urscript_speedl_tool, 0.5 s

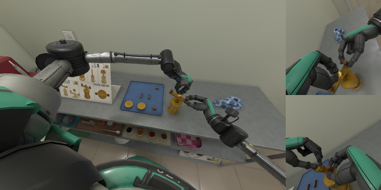R 229 410 310, -75 30 58, 61 -1 79, 11, tips 15 33 124, 24 59 125, 6 59 125, -10 43 55, -22 42 51. L 190 381 346, 1 100 0, -95 1 -30, 2, tips 17 -40 122, 23 -56 125, 6 -59 125, -10 -42 58, -22 -41 52. Base. Head 23 46. Camera 559, -2 76 65, 100 2 0

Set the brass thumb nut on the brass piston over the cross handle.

speedl(in_tool([0.000, 0.000, 0.000, 0.00, 0.00, 0.00]), a=5) # right
rq_move(255) # right
set_thumb([0.000, 0.000, 0.000]) # right
set_index([0.000, 0.000, 0.000]) # right
set_middle([0.000, 0.000, 0.000]) # right
set_ring([0.000, 0.000, 0.000]) # right
set_little([0.000, 0.000, 0.000]) # right
speedl(in_tool([0.001, 0.000, -0.025, 0.00, 0.00, 0.00]), a=5) # left
rq_move(254) # left
set_thumb([0.000, 0.000, 0.000]) # left
set_index([0.000, 0.000, 0.000]) # left
set_middle([0.000, 0.000, 0.000]) # left
set_ring([0.000, 0.000, 0.000]) # left
set_little([0.000, 0.000, 0.000]) # left
set_base([0.000, 0.000, 0.000])
set_head([0.00, 0.00])
